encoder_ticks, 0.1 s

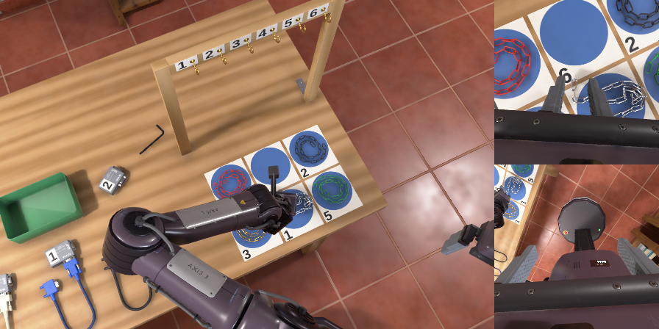R joints 156 8 -117 82 83 115 -38, 306 33 1366, 0 0 -100, 0 -100 0, 110. L joints 19 95 -54 127 -36 -40 -46, 390 405 854, 45 22 -86, 44 -90 0, 30. Torso joints 740. Camera 43 288 2063, 30 17 -94, 51 -86 1
3823,2139,713,2979,2988,3357,1613,110,2260,3129,1436,3491,1637,1596,1529,30,740

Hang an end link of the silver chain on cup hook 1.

3822,2139,713,2979,2988,3358,1613,110,2245,3138,1421,3475,1699,1622,1465,27,740
